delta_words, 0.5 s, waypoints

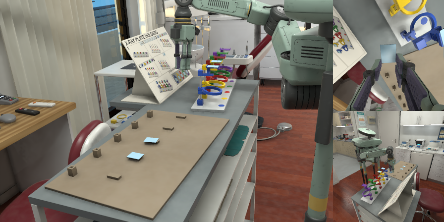R 37 294 1230, -9 99 -11, 64 -3 -76, 30. Base. Camera 468, -3 37 93, 100 7 0

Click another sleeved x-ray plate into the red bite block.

R right 69 up 32 away 57 cw 39 close 1 B500500500
